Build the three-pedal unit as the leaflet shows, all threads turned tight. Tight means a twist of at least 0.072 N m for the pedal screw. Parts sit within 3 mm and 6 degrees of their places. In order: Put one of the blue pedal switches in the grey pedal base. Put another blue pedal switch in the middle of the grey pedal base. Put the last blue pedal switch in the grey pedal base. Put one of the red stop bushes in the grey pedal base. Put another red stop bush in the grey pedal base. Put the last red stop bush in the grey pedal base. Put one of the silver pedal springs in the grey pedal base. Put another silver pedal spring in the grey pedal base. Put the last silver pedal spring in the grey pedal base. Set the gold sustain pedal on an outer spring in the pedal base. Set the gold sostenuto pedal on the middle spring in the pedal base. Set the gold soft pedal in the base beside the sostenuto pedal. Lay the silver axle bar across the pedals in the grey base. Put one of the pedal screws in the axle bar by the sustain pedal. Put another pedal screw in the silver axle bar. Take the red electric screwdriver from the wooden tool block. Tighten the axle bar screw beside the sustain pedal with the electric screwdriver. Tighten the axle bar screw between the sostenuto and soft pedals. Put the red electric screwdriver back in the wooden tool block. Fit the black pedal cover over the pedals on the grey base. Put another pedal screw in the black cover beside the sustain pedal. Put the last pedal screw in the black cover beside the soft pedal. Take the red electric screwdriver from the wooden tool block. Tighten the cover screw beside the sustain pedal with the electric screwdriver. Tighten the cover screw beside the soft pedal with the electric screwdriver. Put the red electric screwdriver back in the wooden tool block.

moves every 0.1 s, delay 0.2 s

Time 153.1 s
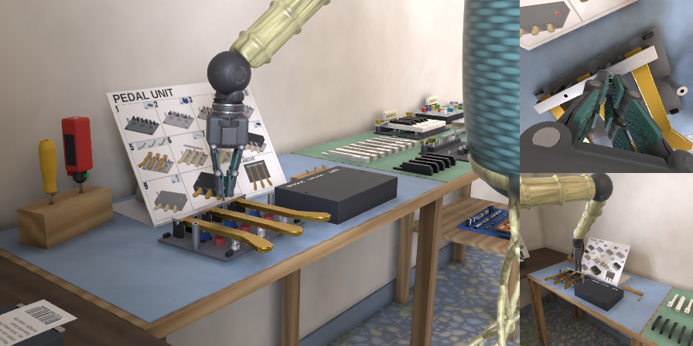C515 R483586555495600497599505515008e570453595

R500503500
R500503500
R500502500
R500503500
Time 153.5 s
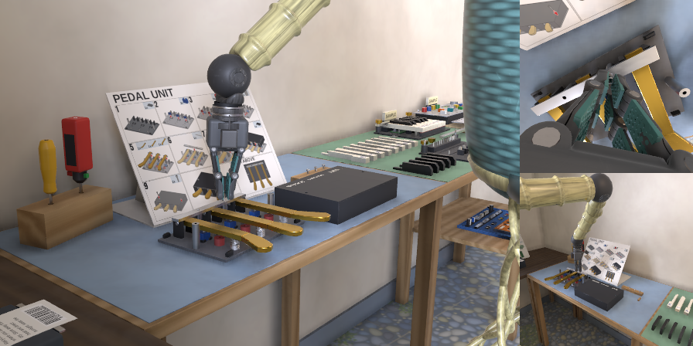C515 R483588555495600497599505515008e570454595

R500504500
R500504499
R500502499
hold
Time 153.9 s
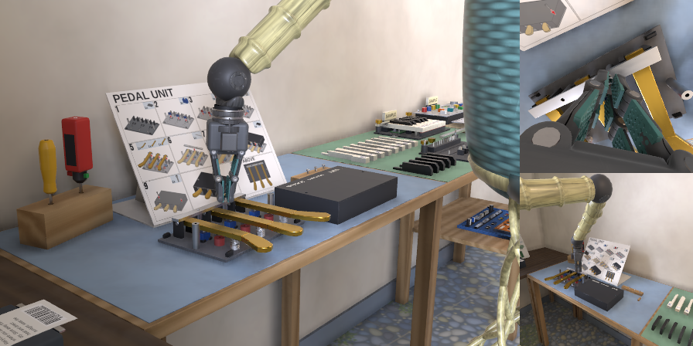C515 R483589555495600497599505515008e569455595

R500500500
hold
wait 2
R500499500500500500511
hold
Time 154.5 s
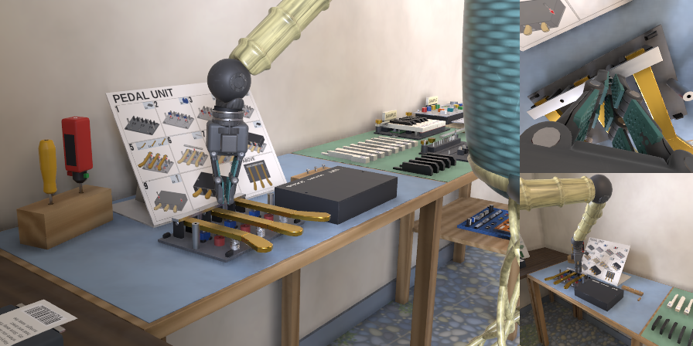C515 R483590555495600497599505515008e569455594

hold
R500500499
R500497500
R501491500
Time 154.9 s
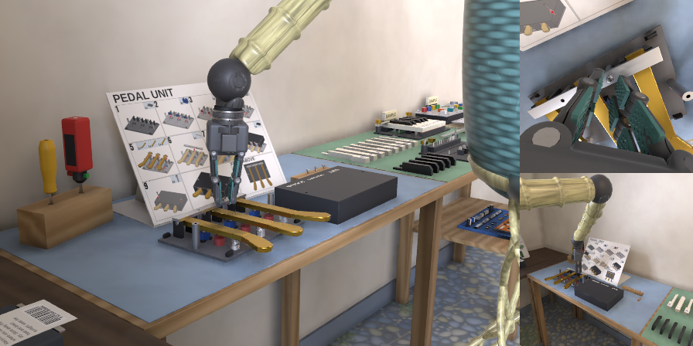C515 R483590555495600497599505515019e569455595

R506486508500499500500
R513486521500497500500e523492511
R520491534500496500503e531497515
R525497542500495500500e535499516
